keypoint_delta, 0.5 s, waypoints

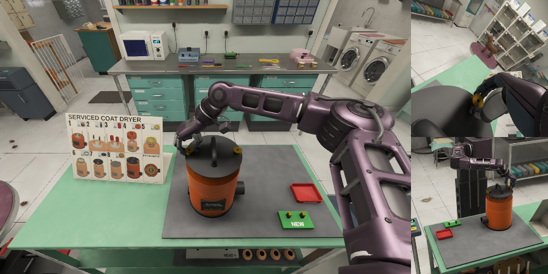R -50 371 355, 0 100 0, -99 0 -11, 20, tips 12 23 104, 20 56 106, 5 55 105, -8 35 48, -18 35 43. Base. Camera 652, 0 66 75, 100 0 0

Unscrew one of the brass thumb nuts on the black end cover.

R501499498504500527491499473t500491500i500507500m500508500r500499503l500499503 B500500500
